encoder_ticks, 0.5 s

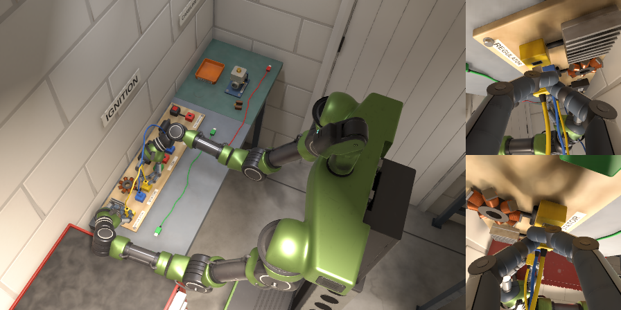R joints 2 26 68 58 -58 157, 689 -68 62, -2 68 -73, -93 -28 -24, 0, tips 0 -11 144, 12 -9 139, -12 15 146. L joints 5 29 65 61 -64 154, 691 94 75, -7 -69 -72, 92 -33 23, 0, tips 0 11 144, 12 8 140, -12 -16 145. Torso joints 637. Base. Camera 105 655 1631, 17 -52 -84, -92 -39 6
2071,2348,2826,2707,1385,3832,0,0,-11,144,12,-9,139,-12,15,146,2108,2381,2792,2741,1318,3797,0,0,11,144,12,8,140,-12,-16,145,637,0,0,2048

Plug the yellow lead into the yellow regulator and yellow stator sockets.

2069,2345,2825,2705,1389,3829,0,0,17,126,12,-20,132,-12,-21,125,2111,2382,2792,2748,1315,3793,0,0,-16,130,12,20,131,-12,22,121,637,0,0,2048
